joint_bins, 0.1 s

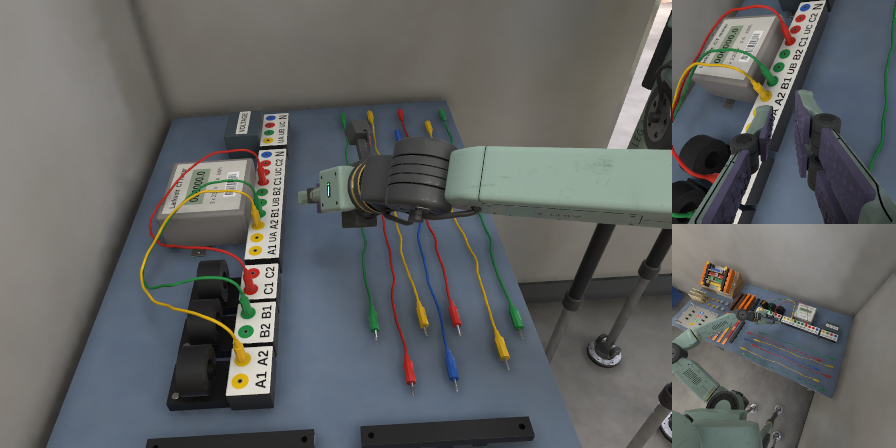R joints -58 113 95 110 31 34 76, 745 -171 152, 21 -78 -59, -94 1 -35, 18. Torso joints 621. Base. Camera 924 365 617, -26 -69 -68, -91 41 -6

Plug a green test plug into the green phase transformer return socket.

130 125 120 118 141 159 125 38 128 128 128 128
